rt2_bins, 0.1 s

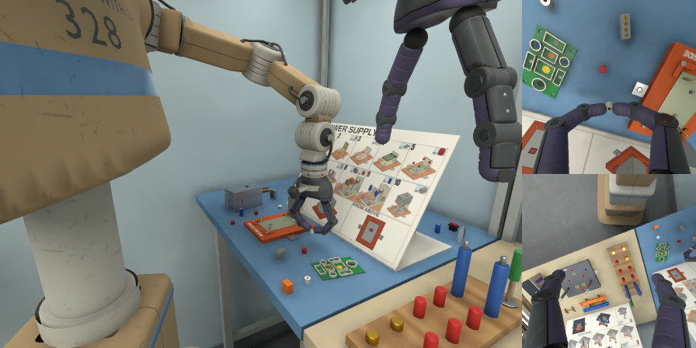R 394 -115 309, 0 0 -100, 0 100 0, 126, tips 0 -74 146, 0 74 147. L 389 250 30, 1 0 -100, -71 71 0, 7, tips 0 13 129, 0 -11 130. Base. Camera 238 -349 350, 5 96 -27, 100 -6 -3

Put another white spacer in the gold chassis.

0 128 128 128 128 128 128 0 128 128 128 128 128 128 113 136 134 128 128 133 255 128 128 128 128 128 128 128 128 128
